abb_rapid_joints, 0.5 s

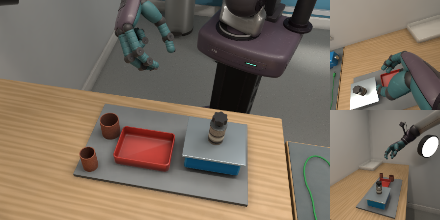R joints 15 6 -10 106 52 57 -23, 494 -15 262, -3 68 -73, 97 -15 -19, 38, tips 16 22 124, 23 75 125, 6 75 124, -10 40 65, -21 39 58. Torso joints 594. Camera 900 236 609, -60 -35 -72, -52 85 2
MoveAbsJ [15.3,5.8,-9.9,106.4,51.8,56.8,-23.5], vmax, fine, tool0;
g_MoveTo 38.3;
Set_thumb [15.5,21.8,123.8];
Set_index [23.1,74.8,125.0];
Set_middle [5.9,75.4,124.5];
Set_ring [-10.1,40.4,65.2];
Set_little [-21.5,39.4,58.5];
Set_torso [593.7];

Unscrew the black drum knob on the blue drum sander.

MoveAbsJ [1.6,6.2,-5.9,101.3,17.5,55.7,18.8], vmax, fine, tool0;
g_MoveTo 47.6;
Set_thumb [15.2,15.7,124.3];
Set_index [23.4,78.1,125.3];
Set_middle [5.9,78.5,125.1];
Set_ring [-10.2,40.1,65.9];
Set_little [-20.9,39.4,59.7];
